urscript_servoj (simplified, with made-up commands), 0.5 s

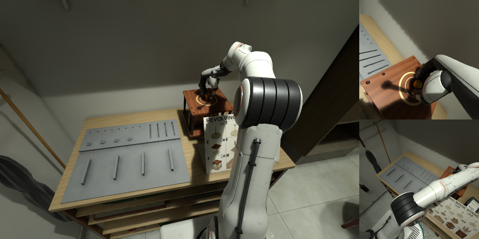R joints 22 24 78 12 62 -72, 723 -163 1083, -1 -2 -100, 94 34 -1, 31, tips 21 41 176, 34 92 178, 9 92 178, -14 57 94, -31 55 85. Torso joints 495. Base. Camera 24 140 1568, 72 -14 -67, -19 -98 0
servoj([0.3899, 0.4197, 1.3564, 0.2174, 1.0844, -1.2542])
rq_move(198)
set_thumb([0.021, 0.041, 0.176])
set_index([0.034, 0.092, 0.178])
set_middle([0.009, 0.092, 0.178])
set_ring([-0.014, 0.057, 0.094])
set_little([-0.031, 0.055, 0.085])
set_torso([0.495])
set_base([0.000, 0.000, 0.0000])

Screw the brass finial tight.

servoj([0.4388, 0.7391, 0.8661, 0.0754, 1.7975, -2.0791])
rq_move(217)
set_thumb([0.021, 0.046, 0.176])
set_index([0.034, 0.087, 0.178])
set_middle([0.009, 0.088, 0.178])
set_little([-0.030, 0.055, 0.084])
set_base([0.000, 0.000, -0.0001])
